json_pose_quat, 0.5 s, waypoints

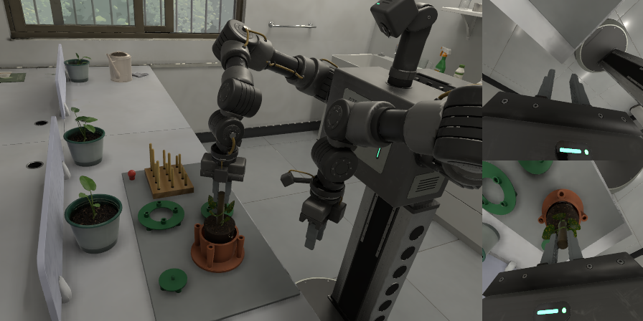R 520 -47 216, 0 0 -100, -87 50 0, 19. L 390 200 247, 0 0 -100, -87 -50 0, 30. Base. Camera 814 666 773, -38 -78 -49, -92 39 8
{"right": {"position": [0.520, -0.047, 0.216], "rotation": [0.002, 0.501, -0.865, 0.001], "gripper": 0.019}, "left": {"position": [0.390, 0.200, 0.247], "rotation": [0.001, 0.866, -0.499, -0.001], "gripper": 0.030}, "base": [0.000, 0.000, 0.000]}

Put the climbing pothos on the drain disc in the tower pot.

{"right": {"position": [0.520, -0.047, 0.177], "rotation": [0.003, 0.503, -0.864, -0.001], "gripper": 0.015}}
